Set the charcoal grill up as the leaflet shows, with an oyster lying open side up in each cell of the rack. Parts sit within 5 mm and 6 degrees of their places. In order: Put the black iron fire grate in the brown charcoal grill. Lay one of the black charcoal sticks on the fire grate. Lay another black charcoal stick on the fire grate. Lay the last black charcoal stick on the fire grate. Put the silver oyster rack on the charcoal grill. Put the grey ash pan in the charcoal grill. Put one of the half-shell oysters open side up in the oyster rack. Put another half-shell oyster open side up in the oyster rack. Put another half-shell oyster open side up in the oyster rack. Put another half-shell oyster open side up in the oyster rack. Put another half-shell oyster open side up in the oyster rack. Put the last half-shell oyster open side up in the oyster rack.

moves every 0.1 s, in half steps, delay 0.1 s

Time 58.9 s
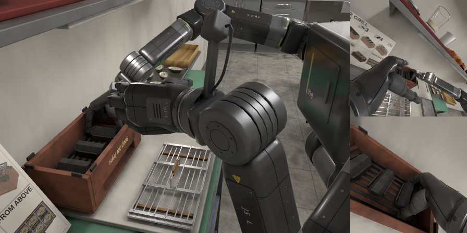C529 R445615432498600492403500525092t515493624i524600626m506600625r490540566l478539560e525543484 L490550363498523597600492504096t515512623i521394624m504394625r487393622l472396602e545611312

R503418457494500501500t500504500i500499500m500498500
R505408449492500502500t500509500i500493500m500492500e504460474
R515412446492498502500t500512500i500490500m500488500
R537428443485498505500t500512500i500491499m500488500
R565452441481500505500t500512500i500491499m500488500
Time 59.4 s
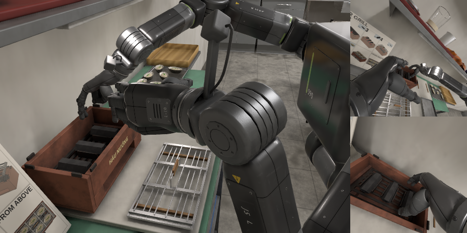C529 R446596421496599486403500525076t515502624i524593626m506592625r490540566l478539560e526534480 L490550363498523597600492504096t515512623i521394624m504394625r487393622l472396602e546611312

R584482448475500506500t500512500i500490500m500488500e517476529
R594502455475500506500t500511500i500488500m500488500e517484537
R599522465475500506500t500510500i500488500m500488500e514496539
R602534471475500506500t500509500i500488500m500493500e509510539
R600546479476500504500t500508500i500495500m500495500e504524535
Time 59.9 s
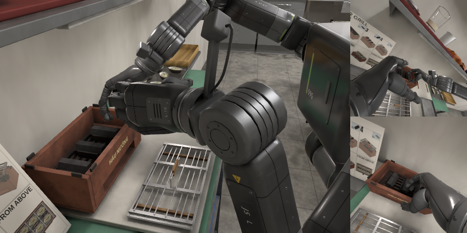C529 R465592408491594468403499525041t515519624i524576625m506574626r490540566l478539560e529529486 L490550363498523597600492504096t515512623i521394624m504394625r487393622l472396602e545611312

R598550483477498502500t500503500i500495500m500496500e501534533
R597548484478498505500i500499500m500499500e498538529
R597550484478500505500t500504499i500495499m500497499r500500499e494548522
R587558485481500505500t500502500i500498500m500499500r499500500e488558512
R568560488485500502500t500504499i500498499m500497499r500500499
